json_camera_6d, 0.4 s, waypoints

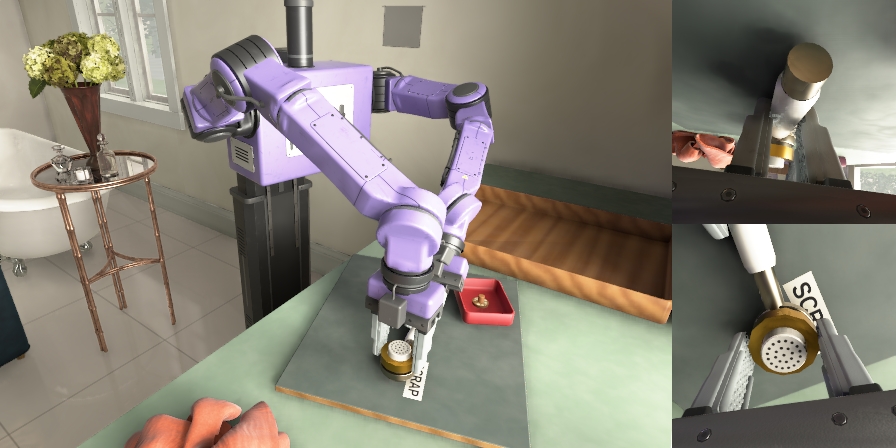R 92 187 642, -1 90 43, 82 25 -51, 53. L 140 166 730, -33 92 -21, 88 21 -42, 23. Base. Camera 497, 1 -90 -43
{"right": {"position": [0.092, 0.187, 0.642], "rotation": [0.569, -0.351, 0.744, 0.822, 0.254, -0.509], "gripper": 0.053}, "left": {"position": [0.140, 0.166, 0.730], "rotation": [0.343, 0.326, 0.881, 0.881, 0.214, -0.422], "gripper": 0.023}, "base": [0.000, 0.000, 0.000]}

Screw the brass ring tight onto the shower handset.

{"right": {"position": [0.093, 0.187, 0.643], "rotation": [0.961, -0.112, 0.251, 0.275, 0.422, -0.864], "gripper": 0.045}, "left": {"position": [0.140, 0.166, 0.729], "rotation": [0.343, 0.326, 0.881, 0.881, 0.213, -0.422], "gripper": 0.015}, "base": [0.000, 0.000, 0.000]}
